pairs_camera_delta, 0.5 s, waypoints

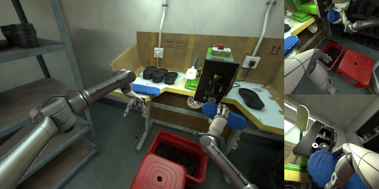R 452 106 799, 36 -42 84, 34 -77 -53, 104, tips 8 -14 132, 26 109 136, 7 105 136, -11 104 132. L -42 120 740, -14 99 8, -82 -7 -57, 104, tips 9 10 133, 26 -111 135, 7 -112 135, -11 -43 71. Base. Head 0 32. Camera 1279, 0 -84 -54

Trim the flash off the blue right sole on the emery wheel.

R: position x=-5 y=+8 z=+10 rotation rx=+13.5 ry=-15.1 rz=+24.5 grip=-15 thumb thumb_x=+2 thumb_y=+51 thumb_z=+3 index index_x=-2 index_y=-21 index_z=+3 middle middle_x=+0 middle_y=-11 middle_z=+0 ring ring_x=+0 ring_y=-5 ring_z=+0 | L: position x=+0 y=+0 z=+0 rotation rx=+0.0 ry=+0.0 rz=-0.1 grip=-1 thumb thumb_x=+0 thumb_y=+0 thumb_z=+0 index index_x=+0 index_y=-1 index_z=+0 middle middle_x=+0 middle_y=+0 middle_z=+0 ring ring_x=+0 ring_y=+0 ring_z=+0 | base forward=+0 left=+0 turn_left=+0.0
